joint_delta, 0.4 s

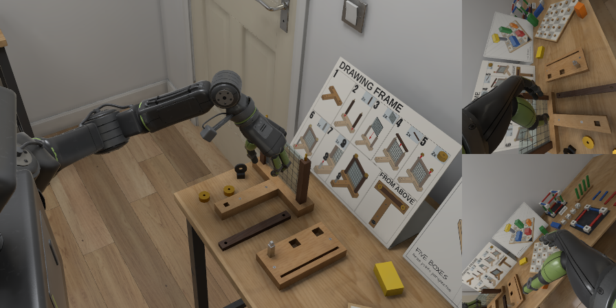R joints 9 72 9 131 -114 56 -69, 470 -267 349, 46 81 -37, 78 -57 -27, 96, tips 15 -12 123, 21 106 124, 4 106 125, -13 107 122, -28 104 102. L joints 51 45 -32 87 66 -80 -35, 570 308 177, 13 22 -97, -62 78 10, 40, tips 15 -19 124, 23 -74 125, 6 -74 125, -10 -40 65, -22 -39 59. Torso joints 443. Base. Camera 199 -535 1052, 24 70 -68, 94 -33 -1

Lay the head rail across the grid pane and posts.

L458470497418614496314502t500501500i500498500m500499500r500500501l500500500
